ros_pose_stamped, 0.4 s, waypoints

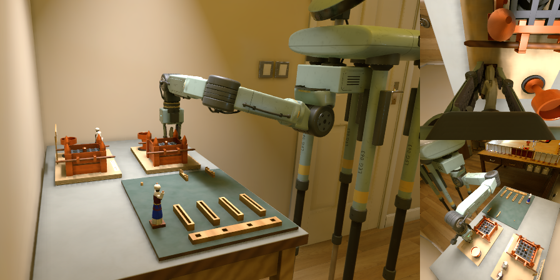R 601 -356 34, 0 0 -100, 100 -3 0, 25. Base. Camera 1008 834 383, -42 -87 -25, -90 43 3
pose: {position: {x: 0.6011, y: -0.3557, z: 0.0343}, orientation: {x: -0.719, y: -0.695, z: 0.000, w: 0.002}}
gripper: {position: 0.0247}
base: {forward: 0.0000, left: 0.0000, turn_left: 0.000}

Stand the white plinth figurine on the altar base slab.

pose: {position: {x: 0.6012, y: -0.3557, z: 0.0334}, orientation: {x: -0.719, y: -0.695, z: 0.000, w: 0.003}}
gripper: {position: 0.0415}
